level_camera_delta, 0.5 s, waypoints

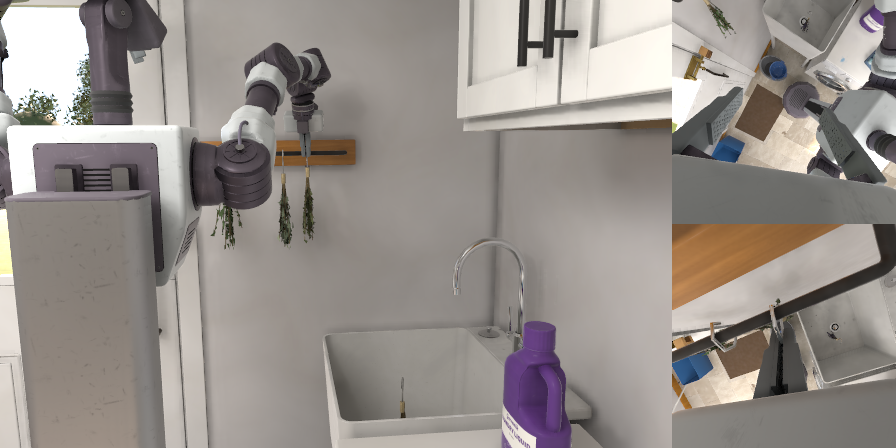R -88 44 1564, 2 93 37, 100 0 -5, 3. L -435 -198 1197, 29 94 16, 37 4 -93, 104. Camera 932, 0 15 99, 100 1 0

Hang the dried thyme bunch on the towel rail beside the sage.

R500517508500500500497 L500500500500500500500
